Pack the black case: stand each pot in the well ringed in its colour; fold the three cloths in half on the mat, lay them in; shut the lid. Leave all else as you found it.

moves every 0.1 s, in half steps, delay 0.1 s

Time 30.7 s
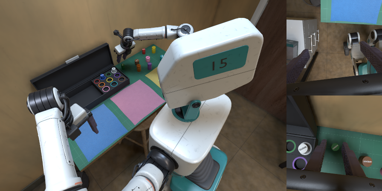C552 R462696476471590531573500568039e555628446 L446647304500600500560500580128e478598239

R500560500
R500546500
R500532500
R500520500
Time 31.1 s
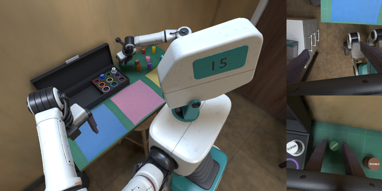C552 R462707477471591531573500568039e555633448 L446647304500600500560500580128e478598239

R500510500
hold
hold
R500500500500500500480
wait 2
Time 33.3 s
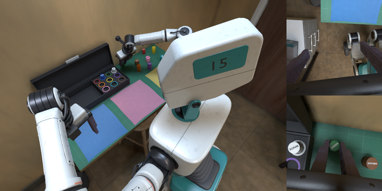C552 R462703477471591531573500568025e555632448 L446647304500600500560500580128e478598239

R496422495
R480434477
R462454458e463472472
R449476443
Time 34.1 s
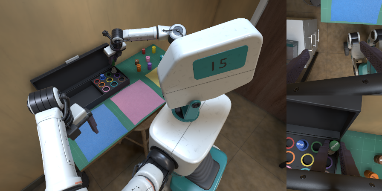C552 R447687460472591531574500568025e543624439 L446647304500600500560500580128e478598239

R462528456
R476538474
R492540488
R499532496
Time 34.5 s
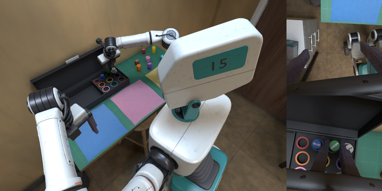C552 R440692452472591531574500568025e535626434 L446647304500600500560500580128e478598239

R500520500
hold
R500502500
hold
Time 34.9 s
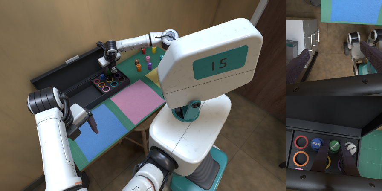C552 R440697451471591531574500568025e534628434 L446647304500600500560500580128e478598239

hold
R501504502
R501508502
R502514499
R502516499
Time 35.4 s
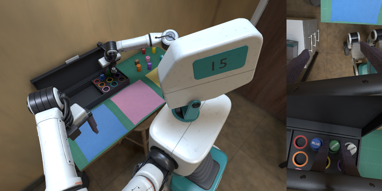C552 R440698451471591531573500568025e534628435 L446647304500600500560500580128e478598239

R500516500
R500514500
R500512500
R500510500
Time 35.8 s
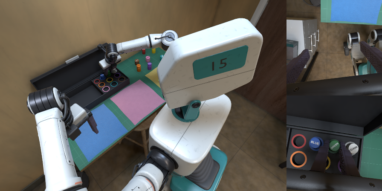C552 R440701451471591531573500568025e534630435 L446647304500600500560500580128e478598239

R500506500
hold
hold
R500500500500500500510
R500500500500500500506
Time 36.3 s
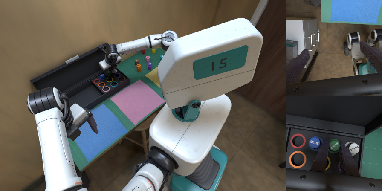C552 R440702451471591531573500568025e534630435 L446647304500600500560500580128e478598239

hold
hold
hold
hold
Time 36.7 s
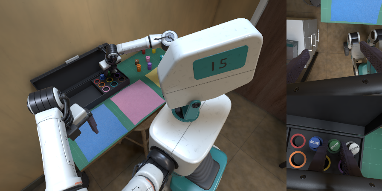C552 R440702451471591531573500568031e534630435 L446647304500600500560500580128e478598239

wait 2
R500486500
R501470502
R503454503
R508448510500500500507
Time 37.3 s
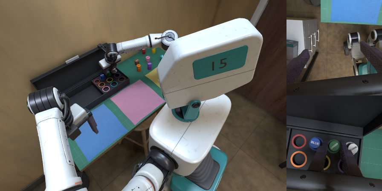C552 R440699451471591531573500568031e534629435 L446647304500600500560500580128e478598239

R526456531
R546474554e547484526
R559488567e558490533
R561496568e558500535
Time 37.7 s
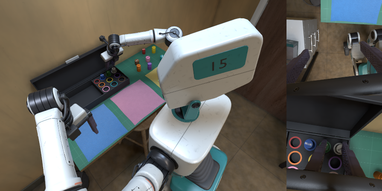C552 R446690458471590531573500568038e540625438 L446647304500600500560500580128e478598239

R560500570e557504531
R560500570
R562502570
R562500570
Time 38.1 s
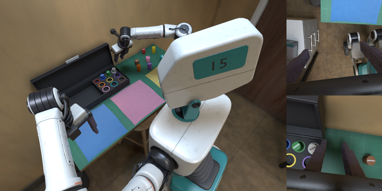C552 R459690473471590531573500568038e553626445 L446647304500600500560500580128e478598239

R560500570
R560500570
R560500570
R562500570
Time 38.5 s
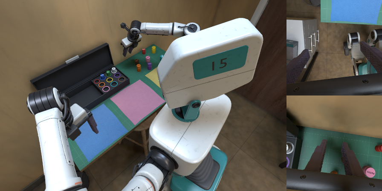C552 R472690488471590531573500568038e565629449 L446647304500600500560500580128e478598239

R562500570
R560500570
R560500570e527508505
R560504570e523508505
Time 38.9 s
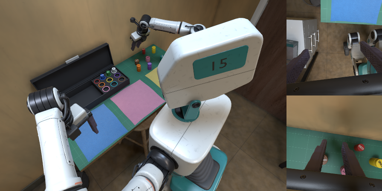C552 R486690504471590531573500568038e574632452 L446647304500600500560500580128e478598239

R556514565
R548532555
R531554534
R511566513500500500500
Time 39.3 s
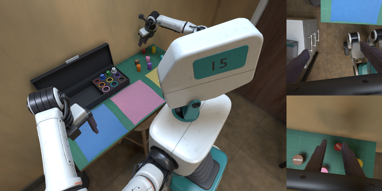C552 R498693518471591531573500568038e578635453 L446647304500600500560500580128e478598239

R501562502
R500550500
R500534500
R500520500
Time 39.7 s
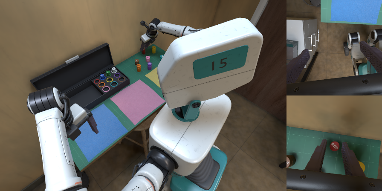C552 R499706520471591531573500568038e579641454 L446647304500600500560500580128e478598239

R499510498
R500504500
hold
R500500500500500500481
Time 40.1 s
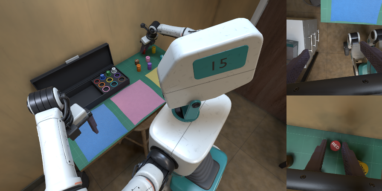C552 R499709520471591531573500568038e579642455 L446647304500600500560500580128e478598239

R500498500
hold
hold
hold
hold
